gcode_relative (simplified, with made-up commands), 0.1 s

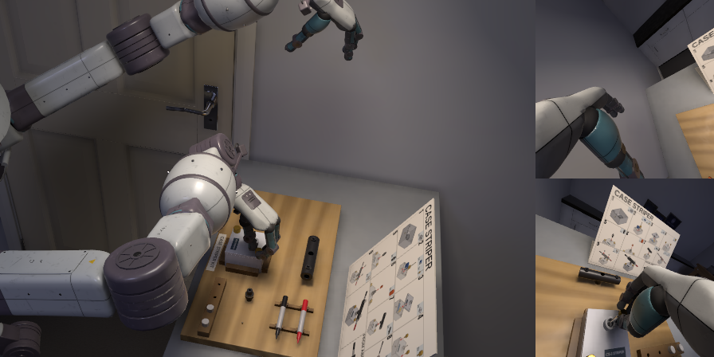R 772 -56 97, 3 -3 -100, 68 -74 4, 8, tips 21 43 153, 34 72 155, 9 72 154. L 939 195 477, -16 34 -93, -99 -4 16, 119, tips 21 14 152, 30 -130 154, 6 -130 154. Base. Camera 548 -1090 1157, 17 76 -63, 98 -17 6

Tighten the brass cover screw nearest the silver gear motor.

T1 G91 G1 X-0.2 Y-0.9 Z1.2 A0.0 B0.0 C5.2 S9.4
